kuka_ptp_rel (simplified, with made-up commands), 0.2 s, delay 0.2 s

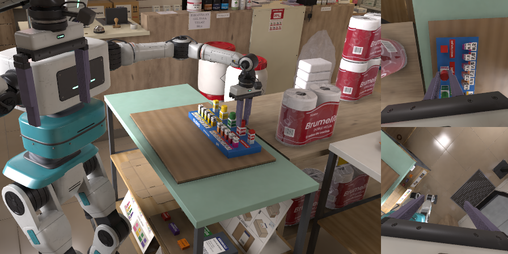R joints -20 141 44 75 -45 110 -158, 410 -332 457, 0 0 -100, 0 -100 0, 128. L joints 88 63 -90 65 -90 88 -29, 507 517 94, 0 0 -100, -51 -86 0, 25. Torso joints 343. Base. Camera 986 -836 788, -42 79 -45, 87 49 3

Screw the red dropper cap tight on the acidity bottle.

L: PTP_REL {A1 -0.35, A2 0.03, A3 0.54, A4 0.18, A5 -0.34, A6 0.14, A7 -22.34}
L: GRIP(17.0)
